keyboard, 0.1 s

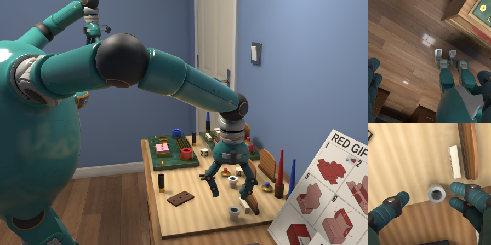R 110 420 698, -1 100 2, 100 1 -4, 54, tips 0 -36 146, 12 35 147, -12 35 147. L -392 124 1352, 0 100 -1, 62 -1 -78, 126, tips 0 75 145, 12 -74 147, -12 -74 147. Base. Camera 507, -1 31 95, 100 3 0

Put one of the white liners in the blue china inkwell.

R> d2 f4 s4
